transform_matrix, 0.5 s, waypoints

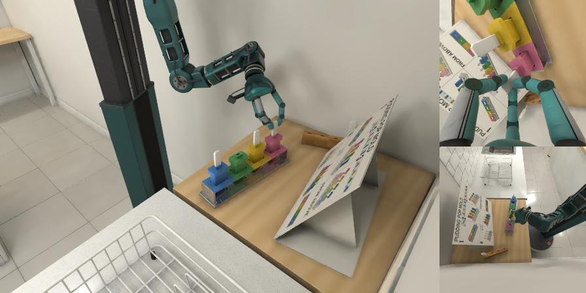R 483 -110 1059, 48 -33 -81, 14 94 -30, 13, tips 0 -19 152, 7 4 147, -15 9 152. Base. Camera 599 -906 1549, -28 76 -59, 95 32 -5
matrix: -0.866 0.144 0.479 0.483 -0.026 0.944 -0.330 -0.110 -0.499 -0.298 -0.814 1.059; gripper: 0.013; thumb: 0.000 -0.019 0.152; index: 0.007 0.004 0.147; middle: -0.015 0.009 0.152
base: 0.000 0.000 0.000

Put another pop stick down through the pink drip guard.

matrix: -0.867 0.143 0.478 0.483 -0.026 0.944 -0.330 -0.110 -0.498 -0.298 -0.814 1.058; gripper: 0.020; thumb: 0.000 -0.022 0.152; index: 0.010 0.006 0.148; middle: -0.018 0.010 0.152
